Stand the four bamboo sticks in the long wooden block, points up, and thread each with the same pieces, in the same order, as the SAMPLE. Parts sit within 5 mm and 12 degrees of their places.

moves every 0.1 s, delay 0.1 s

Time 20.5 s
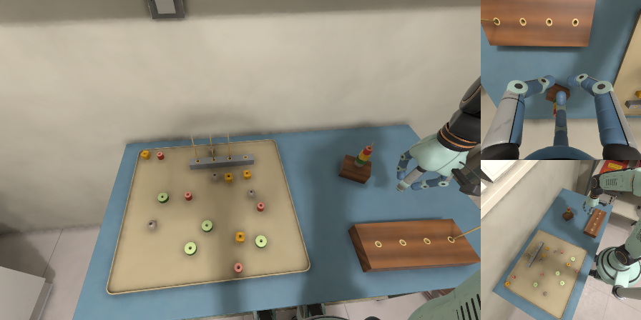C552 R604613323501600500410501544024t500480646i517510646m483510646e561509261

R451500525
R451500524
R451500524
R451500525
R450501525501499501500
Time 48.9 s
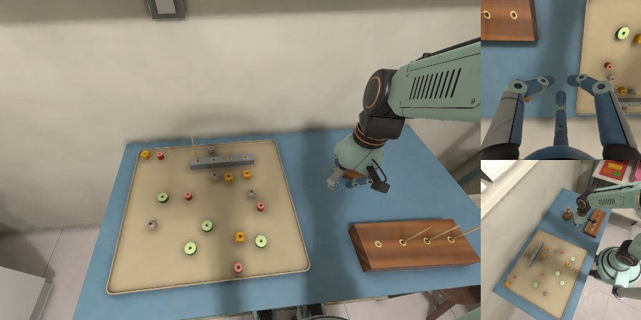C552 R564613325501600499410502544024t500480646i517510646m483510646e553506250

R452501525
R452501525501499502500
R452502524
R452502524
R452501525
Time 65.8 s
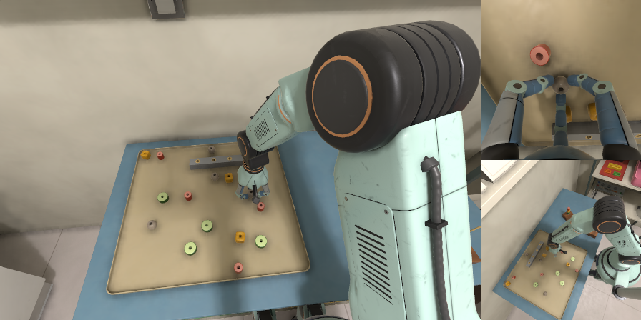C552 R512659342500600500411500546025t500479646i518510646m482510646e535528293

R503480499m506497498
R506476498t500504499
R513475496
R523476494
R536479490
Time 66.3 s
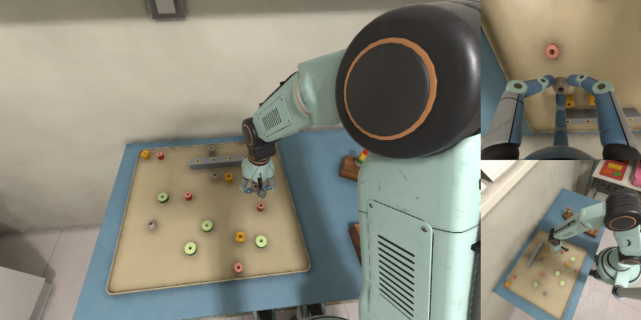C552 R519646340500600501411500545025t500480646i518510646m482510646e541520284

R545483488
R549485487
R550486486
R550486486
R549486487
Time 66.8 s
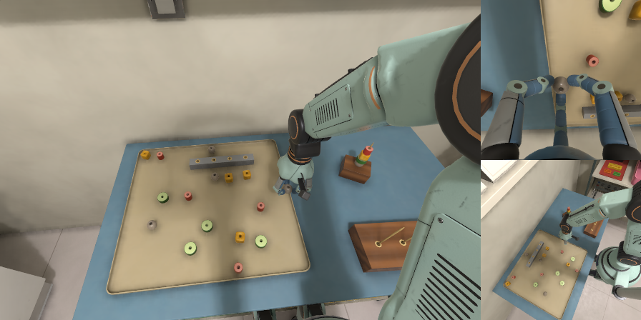C552 R542638334499600501411499545025t500480646i518510646m482510646e549514275

R550486487
R550486486
R550486486
R551486486
R551486487
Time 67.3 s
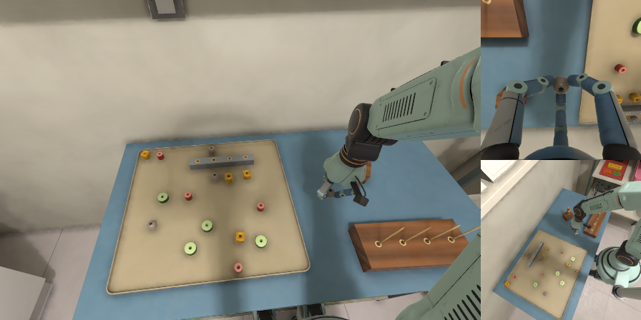C552 R572630325499600501411499545025t500480646i518510646m482510646e556509262

R551486487
R551485487
R550486487
R550486487
R551486487
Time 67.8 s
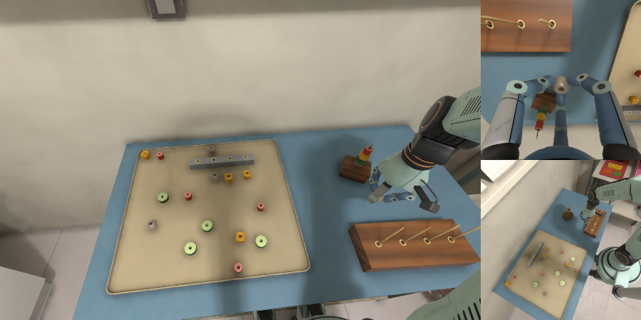C552 R599622318499600501411499545025t500480646i518510646m482510646e559508260

R552486486
R551487487
R551487487
R551488487
R551491486
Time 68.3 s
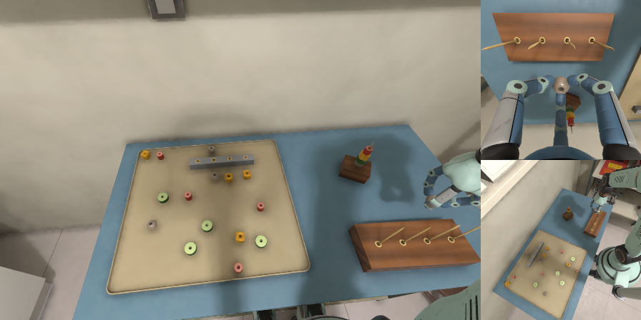C552 R626614310499600501411499545025t500480646i518510646m482510646e567510262

R552493486
R548495488
R543496489
R531497492
R518498495
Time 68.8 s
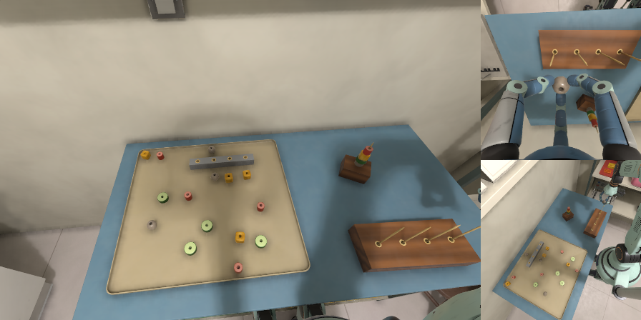C552 R650611303499600500411499545025t500480646i518510646m482510646e580514266

R508499498
hold
hold
R500500500
hold
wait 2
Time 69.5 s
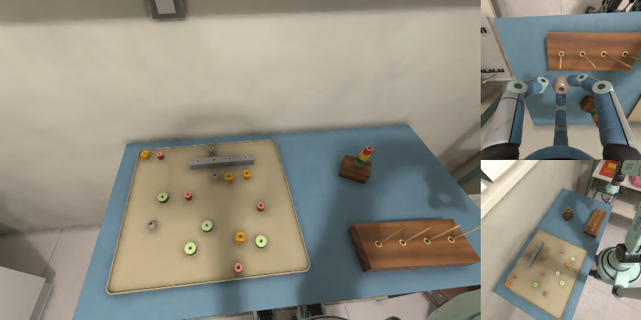C552 R652611303500600500411500545025t500480646i518510646m482510646e581514266

R501505497
R502511494
R502514493
R501515494
R501515496
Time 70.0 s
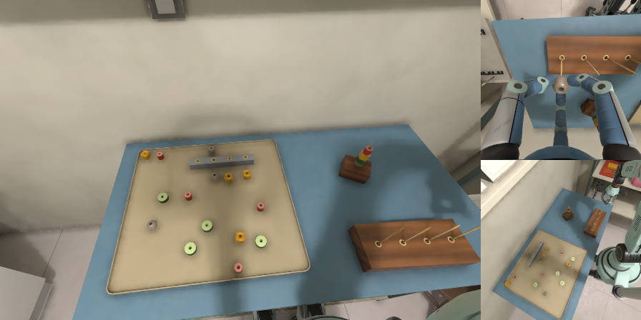C552 R653616300500600500411500545025t500480646i518510646m482510646e583514266

R500514499
R499519499
R499527499
R499533499
R499536499
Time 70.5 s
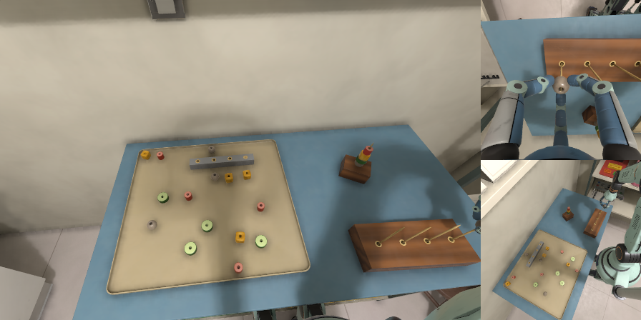C552 R653629299500600500411500545025t500480646i518510646m482510646e588518269

R499537499
R499533499t500503499i496497499m504498499
R499524499t500501500i499499500m501499500
R499515500t500499500i501501500m499501500
R499507500t500497500i503502500m497502500
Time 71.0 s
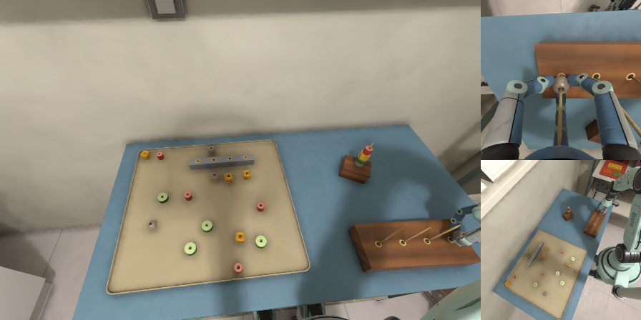C552 R652645299500600500411500545026t500479647i518511647m482510647e594523273

R500502500t500495500i504503500m496502500
hold
Rm497501500
R500499500
R500493500m499501500
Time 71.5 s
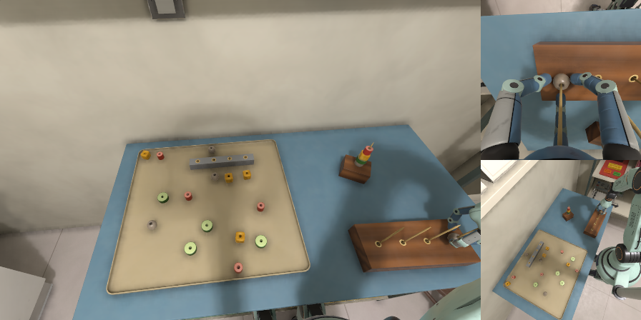C552 R652645299500600500411500545036t500474647i522513647m478512647e595523274

R500486500
R500474500
R500463500
R500457500
R499457500
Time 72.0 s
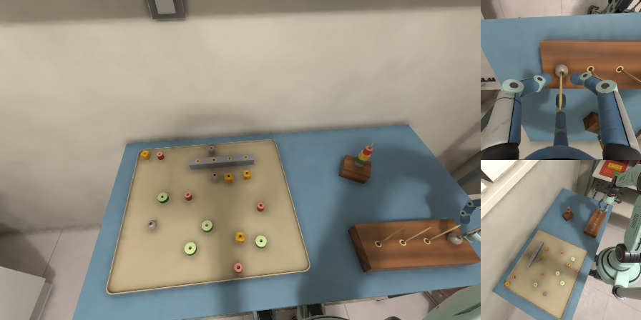C552 R652632299500600500411500545036t500474647i522513647m477513647e589519270

R495460503
R487466505500501500500
R474477510500504500500
R461489513499506501500
R453498516499507501500
